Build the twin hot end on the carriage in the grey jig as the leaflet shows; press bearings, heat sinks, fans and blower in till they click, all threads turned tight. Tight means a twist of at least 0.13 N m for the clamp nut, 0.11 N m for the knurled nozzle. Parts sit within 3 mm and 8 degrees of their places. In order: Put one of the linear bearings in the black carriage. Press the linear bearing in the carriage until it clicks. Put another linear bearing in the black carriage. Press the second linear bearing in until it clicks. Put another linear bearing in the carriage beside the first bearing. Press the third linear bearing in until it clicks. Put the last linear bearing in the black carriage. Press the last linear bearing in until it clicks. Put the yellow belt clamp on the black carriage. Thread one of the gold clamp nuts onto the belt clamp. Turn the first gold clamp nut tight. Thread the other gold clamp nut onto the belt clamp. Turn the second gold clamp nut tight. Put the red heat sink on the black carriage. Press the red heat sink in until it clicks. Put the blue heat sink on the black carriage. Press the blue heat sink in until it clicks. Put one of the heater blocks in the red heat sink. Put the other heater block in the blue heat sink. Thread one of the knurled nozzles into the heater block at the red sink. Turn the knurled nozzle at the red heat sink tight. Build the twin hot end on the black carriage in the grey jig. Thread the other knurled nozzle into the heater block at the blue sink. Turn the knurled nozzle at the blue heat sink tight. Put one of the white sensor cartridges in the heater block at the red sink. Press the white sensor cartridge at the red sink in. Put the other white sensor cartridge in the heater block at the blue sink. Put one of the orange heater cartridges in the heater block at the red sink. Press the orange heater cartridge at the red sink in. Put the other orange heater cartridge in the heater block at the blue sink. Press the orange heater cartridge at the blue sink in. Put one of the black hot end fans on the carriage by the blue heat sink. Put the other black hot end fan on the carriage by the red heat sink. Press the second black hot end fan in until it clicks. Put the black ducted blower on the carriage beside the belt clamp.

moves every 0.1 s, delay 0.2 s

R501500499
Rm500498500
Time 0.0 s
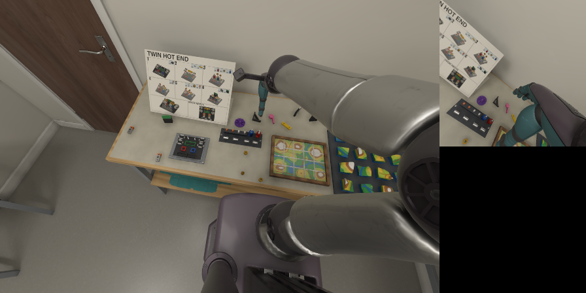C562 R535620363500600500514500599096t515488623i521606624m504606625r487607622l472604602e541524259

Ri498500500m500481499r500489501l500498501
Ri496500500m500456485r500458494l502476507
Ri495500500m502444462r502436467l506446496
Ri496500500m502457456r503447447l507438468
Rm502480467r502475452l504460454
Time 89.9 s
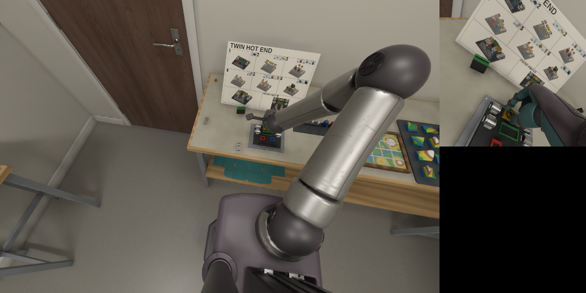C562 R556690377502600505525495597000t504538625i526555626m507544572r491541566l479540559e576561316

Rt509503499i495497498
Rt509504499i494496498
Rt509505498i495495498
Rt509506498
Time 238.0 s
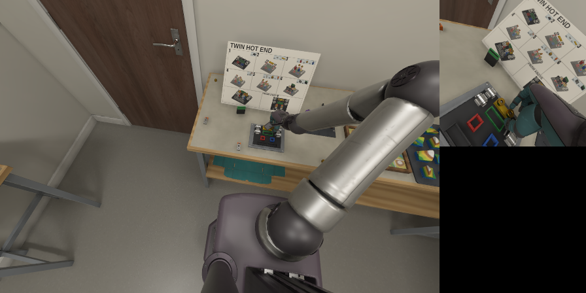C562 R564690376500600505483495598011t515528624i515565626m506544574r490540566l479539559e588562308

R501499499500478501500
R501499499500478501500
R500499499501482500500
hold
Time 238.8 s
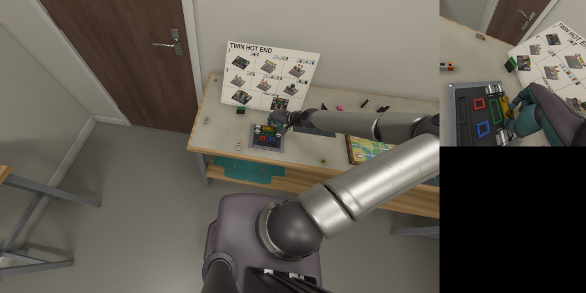C562 R564690375498600505445495584011t515528624i515565626m506544574r490540566l479539559e611579295

R500500500t500505500i501493500
hold
R500499500t500505500i501493500
Rt500505500i500498499
Rt501504499i501493498r500500499
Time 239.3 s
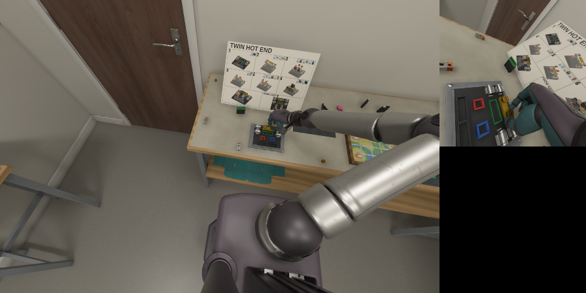C562 R564690376497600505446494584007t515531624i516561626m506544574r490540566l479539559e611579295

Rt501508497i502489496m500500497r500500497l500501498
Rt501508497i502488496l501500497
Rm500500497r500500497
R499499499t500508498i501489497m500500497r500500497l501501498
Rt501512496i502486495m500500497r500500497l500500498
Rt502525490i504473488m500500497r500500497l500500498
R500499499500501500500t505539480i508461477m500500497r500500497l500500498
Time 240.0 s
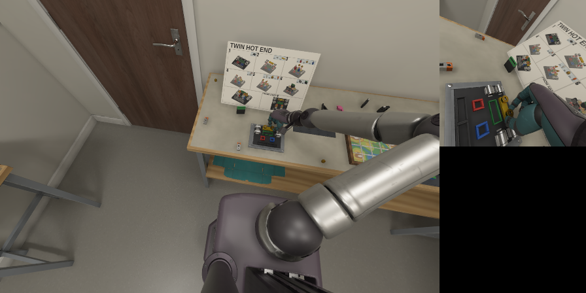C562 R564690376497600505446494584005t515532624i516560626m506544570r490540563l479539556e611579295

R499499499500507500500t505541478i508459474m500500497l500501498
R499499499500514500500t507541478i508459474m500500497r500501498l500501498
R499499499500520500500i508459474m500500497r500501498l500501498
R500499499500522500500
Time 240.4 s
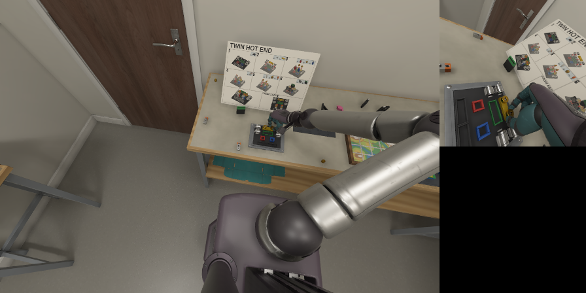C562 R564690376497600505450494586002t513534624i517558626m506544566r490540559l479540553e610578295

R500499499500522500500t511540478m500501498r500501498
R500499500500522500500
R501499500500522499500t513540478l500501499
R500499500500522499500r499501499
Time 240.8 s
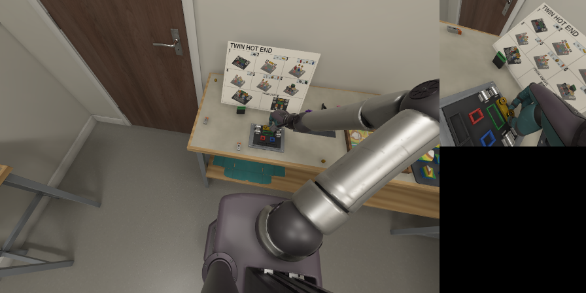C562 R564690376498600505474494596002t510535623i517558626m506545563r490541557l478541552e597567303

R500498499500522499500
R500499499500522500500t514540477r499502499
R501499499500522500500
R501499499500522499500e461493515
